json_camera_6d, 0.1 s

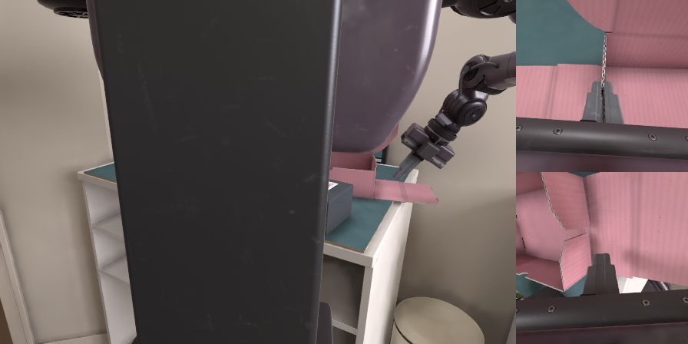R 355 5 860, -47 71 52, 82 57 -4, 0. L 88 -29 970, 25 37 90, 94 12 -31, 2. Base. Camera 343, 1 -95 -32
{"right": {"position": [0.355, 0.005, 0.860], "rotation": [0.321, -0.407, 0.855, 0.820, 0.571, -0.036], "gripper": 0.000}, "left": {"position": [0.088, -0.029, 0.970], "rotation": [0.221, -0.922, 0.317, 0.943, 0.120, -0.309], "gripper": 0.002}, "base": [0.000, 0.000, 0.000]}

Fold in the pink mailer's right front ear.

{"right": {"position": [0.406, 0.009, 0.860], "rotation": [0.329, -0.430, 0.841, 0.788, 0.616, 0.007], "gripper": 0.020}, "left": {"position": [0.088, -0.025, 0.971], "rotation": [0.225, -0.917, 0.329, 0.943, 0.120, -0.310], "gripper": 0.000}, "base": [0.000, 0.000, 0.000]}
